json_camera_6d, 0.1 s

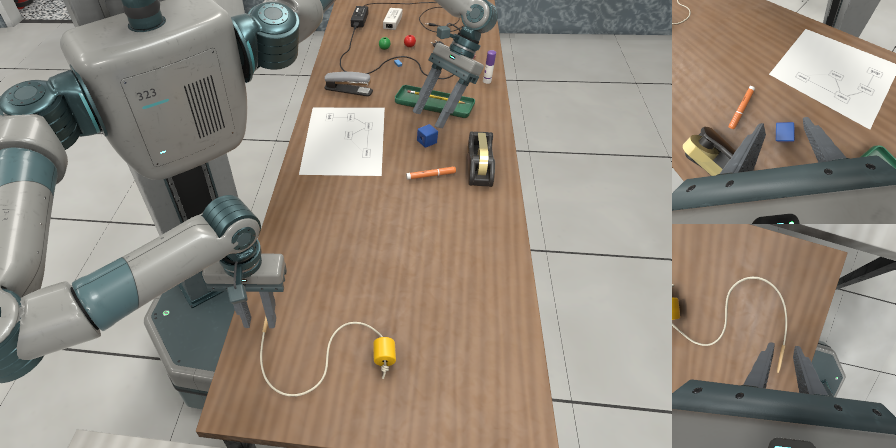R -143 178 979, 6 69 72, -100 0 8, 36. L 238 -276 1340, -39 83 41, -59 -56 58, 70. Base. Camera 878, -6 -69 -73
{"right": {"position": [-0.143, 0.178, 0.979], "rotation": [-0.053, 0.727, -0.684, -0.997, 0.002, 0.079], "gripper": 0.036}, "left": {"position": [0.238, -0.276, 1.340], "rotation": [-0.710, 0.018, -0.704, -0.588, -0.564, 0.579], "gripper": 0.070}, "base": [0.000, 0.000, 0.000]}

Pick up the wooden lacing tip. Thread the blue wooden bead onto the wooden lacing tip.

{"right": {"position": [-0.143, 0.188, 0.991], "rotation": [-0.105, 0.726, -0.679, -0.993, -0.038, 0.114], "gripper": 0.036}, "left": {"position": [0.239, -0.268, 1.349], "rotation": [-0.750, -0.082, -0.656, -0.478, -0.618, 0.624], "gripper": 0.070}, "base": [0.000, 0.000, 0.000]}
